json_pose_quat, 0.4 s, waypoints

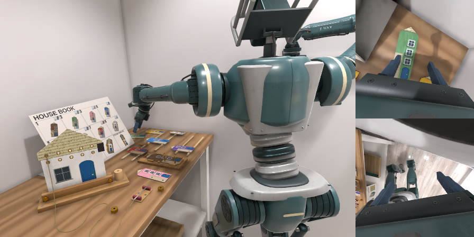R 250 -220 311, 0 0 -100, 0 -100 0, 110. L 587 527 45, 10 41 -91, 97 -24 0, 70. Base. Camera -638 360 438, 96 -7 -27, -9 -99 -5
{"right": {"position": [0.250, -0.220, 0.311], "rotation": [0.001, -1.000, 0.000, 0.000], "gripper": 0.110}, "left": {"position": [0.587, 0.527, 0.045], "rotation": [0.132, -0.768, -0.603, -0.171], "gripper": 0.070}, "base": [0.000, 0.000, 0.000]}

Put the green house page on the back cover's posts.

{"left": {"position": [0.558, 0.533, 0.055], "rotation": [0.131, -0.771, -0.600, -0.168]}}
